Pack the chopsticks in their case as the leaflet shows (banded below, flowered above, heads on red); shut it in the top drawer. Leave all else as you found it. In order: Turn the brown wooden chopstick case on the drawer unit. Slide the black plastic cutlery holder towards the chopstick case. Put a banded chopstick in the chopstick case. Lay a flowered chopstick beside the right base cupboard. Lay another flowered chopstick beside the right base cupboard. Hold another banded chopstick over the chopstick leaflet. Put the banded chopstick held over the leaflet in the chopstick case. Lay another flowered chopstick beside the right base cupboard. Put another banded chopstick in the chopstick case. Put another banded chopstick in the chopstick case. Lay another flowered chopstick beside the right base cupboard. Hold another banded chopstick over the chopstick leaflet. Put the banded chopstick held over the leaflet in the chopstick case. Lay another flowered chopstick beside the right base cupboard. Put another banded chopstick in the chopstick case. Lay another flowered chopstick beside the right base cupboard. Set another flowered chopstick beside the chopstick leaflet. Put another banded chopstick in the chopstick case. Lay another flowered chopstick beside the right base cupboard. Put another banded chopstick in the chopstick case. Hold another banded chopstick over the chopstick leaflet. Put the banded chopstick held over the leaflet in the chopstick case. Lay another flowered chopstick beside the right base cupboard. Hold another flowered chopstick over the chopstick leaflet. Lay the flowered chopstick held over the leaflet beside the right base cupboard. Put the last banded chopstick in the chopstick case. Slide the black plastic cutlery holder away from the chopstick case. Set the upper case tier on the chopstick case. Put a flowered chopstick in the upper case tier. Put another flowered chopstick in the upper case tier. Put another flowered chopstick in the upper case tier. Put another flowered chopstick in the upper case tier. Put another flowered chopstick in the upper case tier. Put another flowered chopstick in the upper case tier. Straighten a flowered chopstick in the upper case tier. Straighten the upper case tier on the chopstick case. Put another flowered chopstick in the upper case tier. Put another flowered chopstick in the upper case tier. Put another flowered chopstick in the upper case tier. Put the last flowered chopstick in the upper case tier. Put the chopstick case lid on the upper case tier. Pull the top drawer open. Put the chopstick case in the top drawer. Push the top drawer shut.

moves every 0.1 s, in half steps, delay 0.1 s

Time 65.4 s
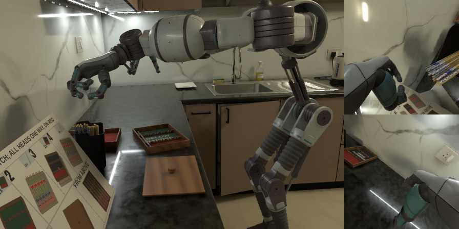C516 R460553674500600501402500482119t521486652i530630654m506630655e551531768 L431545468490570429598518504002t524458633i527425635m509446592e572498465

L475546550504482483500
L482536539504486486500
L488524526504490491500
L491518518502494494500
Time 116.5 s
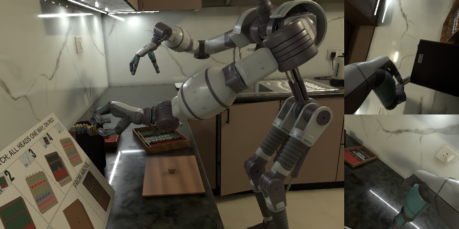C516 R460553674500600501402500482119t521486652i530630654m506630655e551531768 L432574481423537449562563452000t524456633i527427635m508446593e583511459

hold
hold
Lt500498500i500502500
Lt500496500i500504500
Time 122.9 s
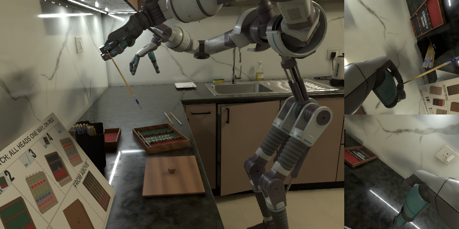C516 R460553674500600501402501482119t521486652i530630654m506630655e551531768 L449515493472541413586470458000t524451633i528434635m508445581e580464467

L506524561491512466500e456474538
L507526559494514465500e458474539
L505528558496514466500e459480538
L507530555496516466500e462488533
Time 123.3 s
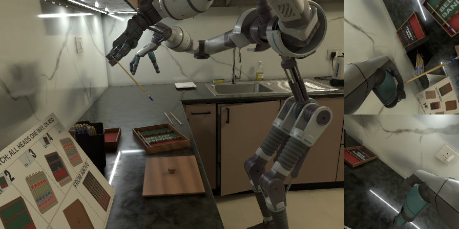C516 R460553674500600501402501482119t521486652i530630654m506630655e551531768 L450520506474542413571448453000t524451633i528434635m508445581e571458475

L507534555497516467500e462492533
L507534552499518468500e465492532
L505538551499520468500e465502528
L506538549499520468500e467506526
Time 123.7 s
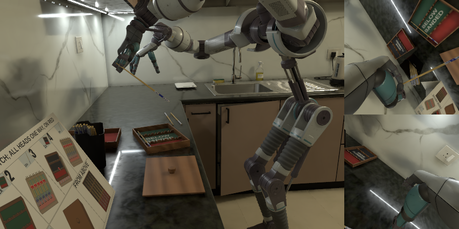C516 R460553674500600501402501482119t521486652i530630654m506630655e551531768 L452527517473546415551432447000t524451633i528434635m508445581e564456481

L506540549501522469500e466508526
L506540549502522471500
L506542549501522472500
L506544547501524472500
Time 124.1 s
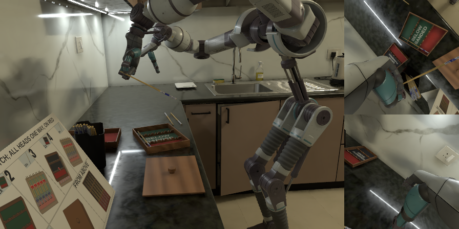C516 R460553674500600501402500482119t521486652i530630654m506630655e551531768 L453536528471552420526424441000t524451633i528434635m508445581e557458487

L507544545504524472500
L508546543506524473500
L508548543506526476500e473520520
L505548544506526476500
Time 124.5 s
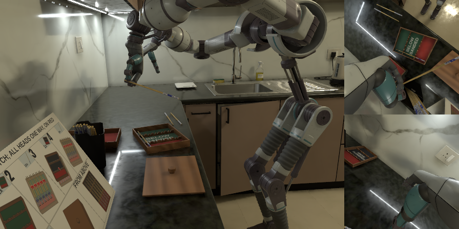C516 R460553674500600501402500482119t521486652i530630654m506630655e551531768 L454545537468560427500423437000t524451633i528434635m508445581e551462491

L506548542506526476500
L506552542509528475500
L506554539511528476500
L504552538510528478500
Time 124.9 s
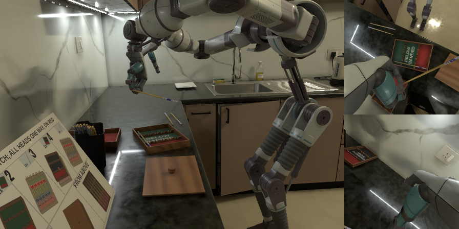C516 R460553674500600501402500482119t521486652i530630654m506630655e551531768 L456556547465569437474428435000t524451633i528434635m508445581e545468495

L506554539510528478500e475534520
L506556539511528479500
L504556538513528480500
L504558538513528480500
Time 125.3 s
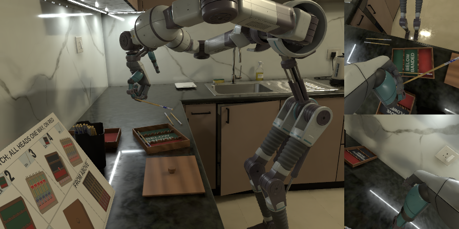C516 R460553674500600501402500482119t521486652i530630654m506630655e551531768 L457568556465579450450439438000t524451633i528434635m508445581e539476499

L505558537512528482500
L505560537514528483500e479546522
L503560535516528482500e476548525
L503560535516528482500e479552525
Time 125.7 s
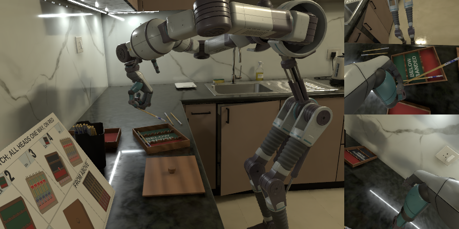C516 R460553674500600501402500482119t521486652i530630654m506630655e551531768 L458580564468588465431453445000t524451633i528434635m508445581e535487503

L504564534516528482500e482556524
L503560535517528485500
L504558531516524486500
L504552527514522490500
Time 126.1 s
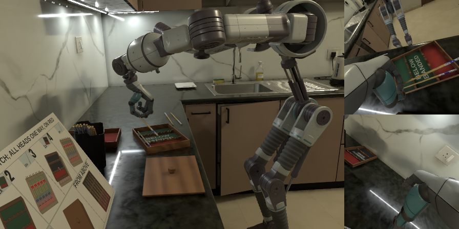C516 R460553674500600501402500482119t521486652i530630654m506630655e551531768 L459593572474595482416469456000t524451633i528434635m508445581e531498508

L500536514509512494500
L500524504
L500516500
L500510500
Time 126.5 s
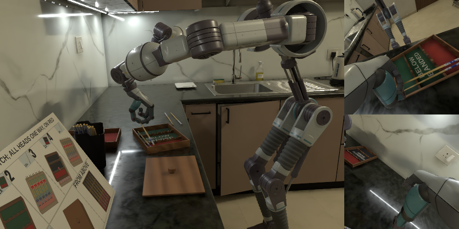C516 R460553674500600501402500482119t521486652i530630654m506630655e551531768 L459600575477597489412474461000t524451633i528434635m508445581e529506511

Le498496503
L500502500
hold
hold
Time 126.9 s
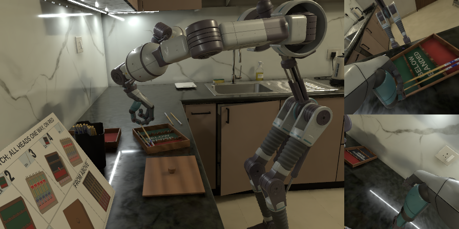C516 R460553674500600501402500482119t521486652i530630654m506630655e551531768 L459601575477597489412474461000t524451633i528434635m508445581e529506512

L500500500
hold
L500504500498502499500
L500520504492500497500
L500536507489498495500
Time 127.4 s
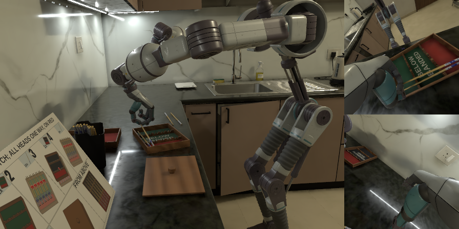C516 R460553674500600501402500482119t521486652i530630654m506630655e551531768 L459602575477597488411474461000t524451633i528434635m508445581e529506512

L500534507491498496500
L499522502
L498514499
L501512498
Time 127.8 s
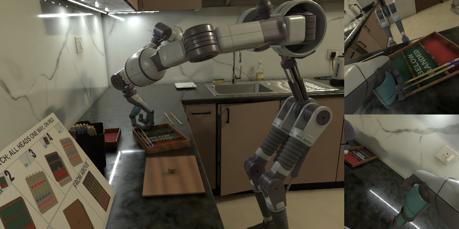C516 R460553674500600501402501482119t521486652i530630654m506630655e551531768 L459608576479596483411474462000t524451633i528434635m508445581e526509517

L502508501
Le498494503
hold
hold
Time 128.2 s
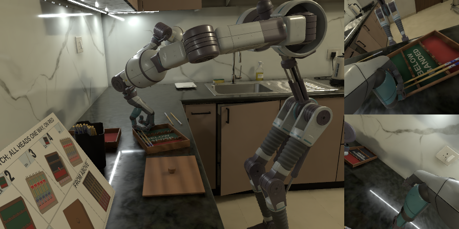C516 R460553674500600501402500482119t521486652i530630654m506630655e551531768 L459610576479596483411474462000t524451633i528434635m508445581e526510517

Lt500498500i500502499
Lt500499500i500501500
Lt500501500i500499500
hold
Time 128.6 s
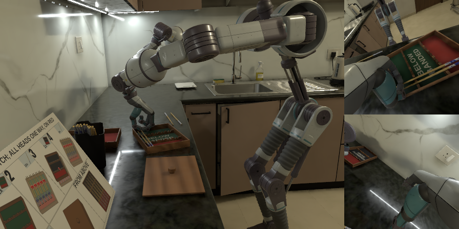C516 R460553674500600501402500482119t521486652i530630654m506630655e551531768 L459610576479596483411474462000t524451633i528433635m508445581e526510517

Lt500502500i500499500
Lt500504500i499495500m500501504
Lt500506500i499493500m500500507
Lm500501509
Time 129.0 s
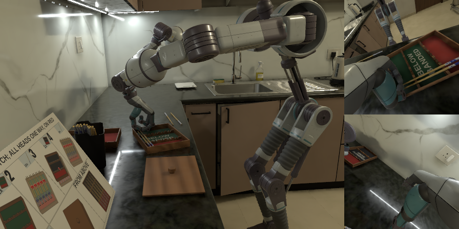C516 R460553674500600501402500482119t521486652i530630654m506630655e551531768 L459610576479596483411474462000t524454633i528430635m508446583e526510517

Lm500500503
Lm500500504
L500498500m500499504
L500484500m500499505
L502468501m500499505
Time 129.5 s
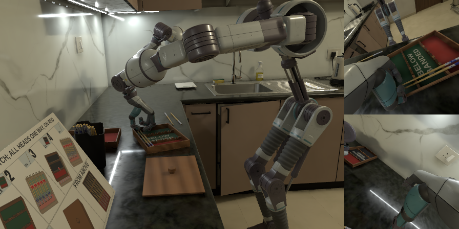C516 R460553674500600501402500482119t521486652i530630654m506630655e551531768 L459609576479596483411474462002t524458633i527426635m508446590e526510517

L499452497m500500502
L497444491496496502500m500501500e503464488
L494450477490486505500m500500498e504460486
L493462467483476511500e510458480
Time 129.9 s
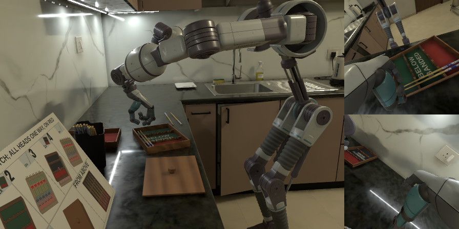C516 R460553674500600501402500482119t521486652i530630654m506630655e551531768 L459601575478596482412473461002t524458633i527426635m508446594e527505515

L490470460481470514500e510462480
L489470457482468517500e511460479
L491472456483468515500e510466480
L489470457485470516500e513464480
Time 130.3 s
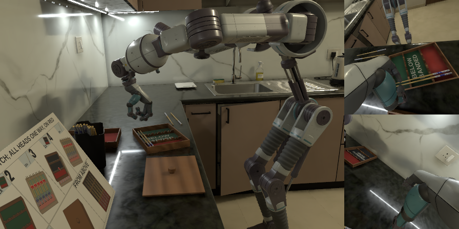C516 R460553674500600501402501482119t521486652i530630654m506630655e551531768 L457593567475590465424459449002t524458633i527426635m509445593e529496511

L489470457485470516500
L491472456484468518500
L489472455485468519500
L488474456488468518500
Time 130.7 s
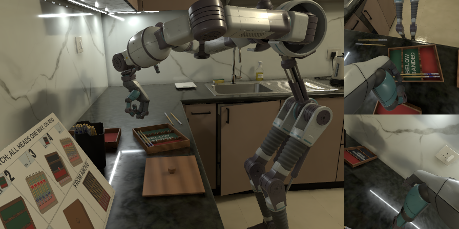C516 R460553674500600501402500482119t521486652i530630654m506630655e551531768 L455587557474582450443445439002t524458633i527426635m509445593e532489507

L488472456490470520500e516464482
L487472454489470521500
L487470454489470521500
L489474455490468520500
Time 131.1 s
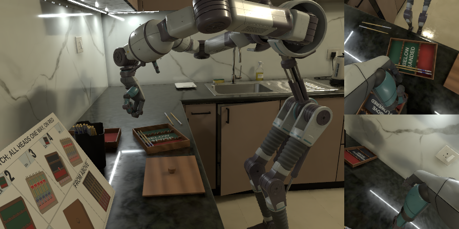C516 R460553674500600501402500482119t521486652i530630654m506630655e551531768 L452581547476574437466433434002t524458633i527426635m509445593e535482503

L487474454491468521500
L487474454492470523500
L488472452494470524500e518470483
L488472452495470523500
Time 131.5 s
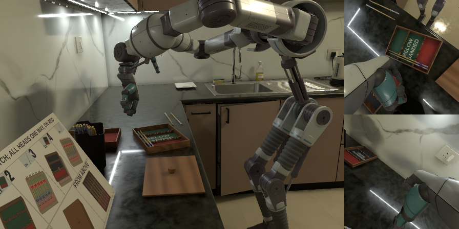C516 R460553674500600501402500482119t521486652i530630654m506630655e551531768 L449575537481566427492425434002t524458633i527426635m509445593e538478500

L488472452495470523500
L488476452495470526500
L487474451497472527500
L485472450497472527500
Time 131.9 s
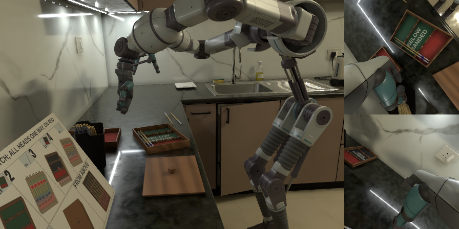C516 R460553674500600501402500482119t521486652i530630654m506630655e551531768 L447569526487561421519424438002t524458633i527426635m509445593e542473496

L488472449497472527500e520484480
L488474449499472528500e527496470
L488474449500474529500e528514461
L488474449501474527500
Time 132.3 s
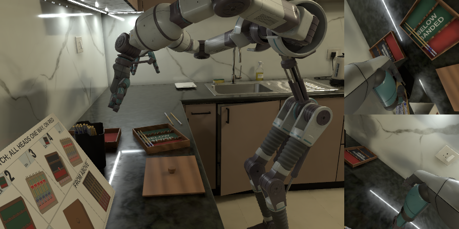C516 R460553674500600501402500482119t521486652i530630654m506630655e551531768 L445563516492557419546430446002t524458633i527426635m509445593e547471491

L487474446501474527500
L484470447502476530500
L489476447502476530500
L489474447502476530500
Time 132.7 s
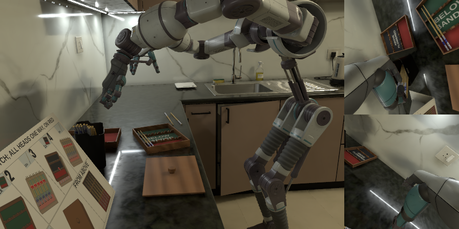C516 R460553674500600501402500482119t521486652i530630654m506630655e551531768 L442558505496558419568442456002t524458633i527426635m509445593e553473484

L487474446504478531500e526502474
L487474446505478532500e529500474
L488474445505478532500e532502473
L491478444505480532500e528512471
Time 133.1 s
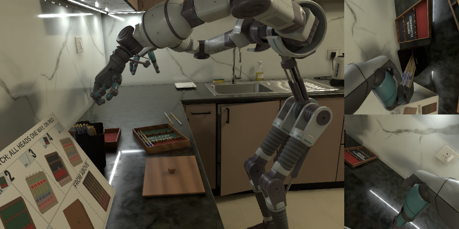C516 R460552674500600501402500482119t521486652i530630654m506630655e551531768 L439552494497560420586460467002t524458633i527426635m509445593e559473479

L489476443507482533500e531512470
L488472445508482536500
L489474443508482536500
L489478443507484533500
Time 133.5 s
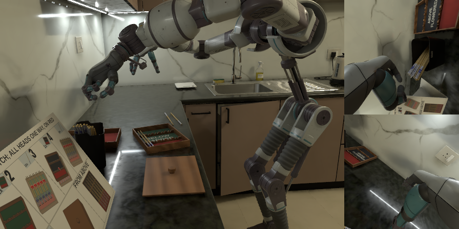C516 R460553674500600501402500482119t521486652i530630654m506630655e551531768 L437547482494564423596484479002t524458633i527426635m509445593e565475473

L489474440509486534500
L490476441509486534500e534520474
L492482450509488530500e527514480
L493484460506492523500
